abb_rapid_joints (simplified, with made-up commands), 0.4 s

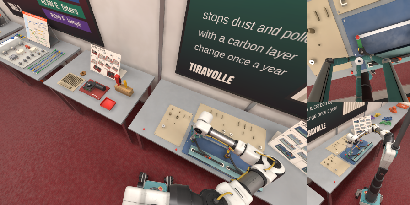R joints 62 60 -81 121 73 -84 -143, 464 -258 114, -4 2 -100, -92 -39 3, 21, tips 0 -16 199, 16 9 200, -14 8 199. Torso joints 478. Base. Camera 47 0 1180, 55 8 -83, 13 -99 -1
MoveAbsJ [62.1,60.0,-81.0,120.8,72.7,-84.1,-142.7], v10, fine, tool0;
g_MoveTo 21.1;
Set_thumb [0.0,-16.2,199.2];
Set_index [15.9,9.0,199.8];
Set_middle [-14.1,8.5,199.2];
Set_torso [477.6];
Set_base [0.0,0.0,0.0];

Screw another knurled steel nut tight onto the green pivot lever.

MoveAbsJ [61.9,60.6,-81.8,120.0,72.9,-83.6,-150.0], v40, fine, tool0;
g_MoveTo 6.1;
Set_thumb [0.0,-4.3,195.2];
Set_index [-1.1,-1.0,192.8];
Set_middle [1.7,0.7,193.3];
